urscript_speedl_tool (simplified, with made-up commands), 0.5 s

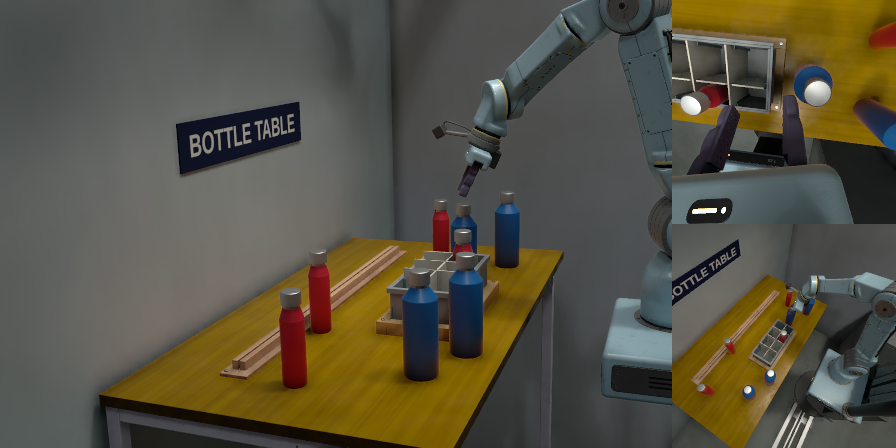R 254 297 1656, -41 91 4, 11 0 99, 46. Base. Camera 515, -1 22 98, 100 4 0

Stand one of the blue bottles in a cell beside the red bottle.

speedl(in_tool([-0.018, 0.102, 0.020, -0.02, -0.01, 0.05]), a=5)
rq_move(91)
set_base([0.000, 0.000, 0.000])
